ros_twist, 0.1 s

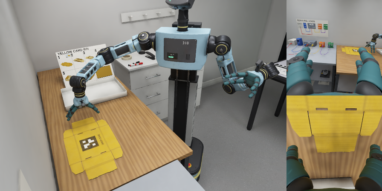R 509 -491 51, 4 -3 -100, 73 -68 5, 112, tips 19 -88 118, 19 87 119, -19 87 119, -19 -87 119. L 413 329 318, 77 -63 -7, -63 -78 5, 112, tips 19 66 131, 19 -66 131, -19 -66 131, -19 66 131. Base. Camera 1309 223 753, -80 -32 -50, -35 94 -4

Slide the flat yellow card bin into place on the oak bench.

right_twist: {linear: {x: 0.008, y: -0.010, z: -0.086}, angular: {x: 0.08, y: 0.07, z: 0.00}}
right_gripper: {position: 0.112}
right_thumb: {thumb_x: 0.000, thumb_y: 0.049, thumb_z: 0.033}
right_index: {index_x: 0.000, index_y: -0.063, index_z: 0.043}
right_middle: {middle_x: 0.000, middle_y: -0.071, middle_z: 0.049}
right_ring: {ring_x: 0.000, ring_y: 0.061, ring_z: 0.044}
left_twist: {linear: {x: 0.000, y: 0.000, z: 0.000}, angular: {x: 0.00, y: 0.00, z: 0.00}}
left_gripper: {position: 0.112}
left_thumb: {thumb_x: 0.000, thumb_y: 0.000, thumb_z: 0.000}
left_index: {index_x: 0.000, index_y: 0.000, index_z: 0.000}
left_middle: {middle_x: 0.000, middle_y: 0.000, middle_z: 0.000}
left_ring: {ring_x: 0.000, ring_y: 0.000, ring_z: 0.000}
cmd_vel: {linear: {x: 0.000, y: 0.000}, angular: {z: 0.00}}
